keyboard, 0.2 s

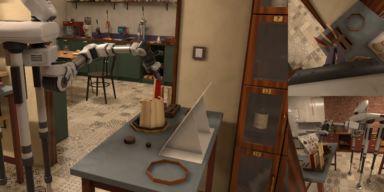R 96 350 1629, 42 82 39, 65 3 -76, 9. Base. Camera 587, 1 27 96, 100 -3 0

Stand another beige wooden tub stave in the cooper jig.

> a1 r3 s13 i1 e8 x9
